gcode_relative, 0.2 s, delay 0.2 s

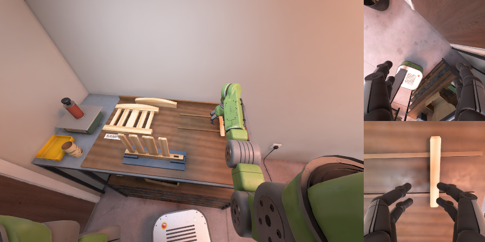R 591 -324 83, 9 -2 -100, -26 -96 0, 52, tips 19 -34 147, 18 34 146, -18 34 146, -18 -34 146. L 26 645 160, 0 0 -100, 92 39 -1, 126, tips 18 74 147, 18 -74 147, -18 -74 147, -18 74 147. Base. Camera 107 -10 744, 62 -10 -78, -15 -99 0

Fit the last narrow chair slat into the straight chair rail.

T1 G91 G1 X-1.0 Y-4.1 Z-1.9 A0.5 B0.8 C-0.1 S51.9
